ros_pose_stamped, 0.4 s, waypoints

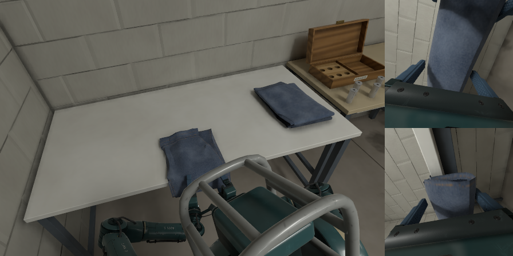R 515 -86 772, 99 14 0, 0 1 -100, 110. L 511 46 775, 99 -15 -1, -1 -2 -100, 110. Base. Camera -92 119 1673, 73 -13 -67, -24 -97 -7
right_pose: {position: {x: 0.5153, y: -0.0855, z: 0.7724}, orientation: {x: -0.530, y: 0.467, z: -0.463, w: 0.536}}
right_gripper: {position: 0.1100}
left_pose: {position: {x: 0.5110, y: 0.0460, z: 0.7752}, orientation: {x: -0.470, y: 0.533, z: -0.539, w: 0.451}}
left_gripper: {position: 0.1098}
base: {forward: 0.0000, left: 0.0000, turn_left: 0.000}

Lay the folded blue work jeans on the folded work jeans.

right_pose: {position: {x: 0.4982, y: -0.0860, z: 0.8013}, orientation: {x: -0.535, y: 0.467, z: -0.462, w: 0.531}}
left_pose: {position: {x: 0.4935, y: 0.0462, z: 0.8033}, orientation: {x: -0.473, y: 0.535, z: -0.533, w: 0.453}}
